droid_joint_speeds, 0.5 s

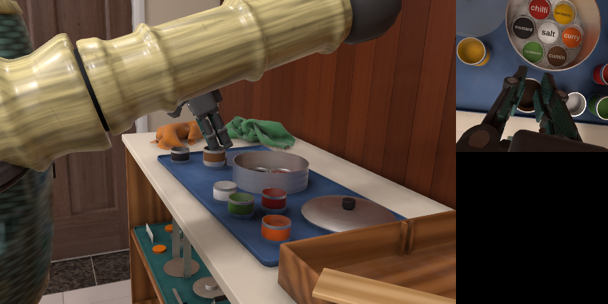R joints 109 14 79 116 81 88 -63, 615 129 114, 41 -11 -91, -27 -96 0, 25. Torso joints 521. Camera 67 -747 386, 53 80 -28, 84 -54 3

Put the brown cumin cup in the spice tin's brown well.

[-0.01, 0.33, -0.01, -0.01, -0.08, -0.25, -0.82, 0.78, -0.002]
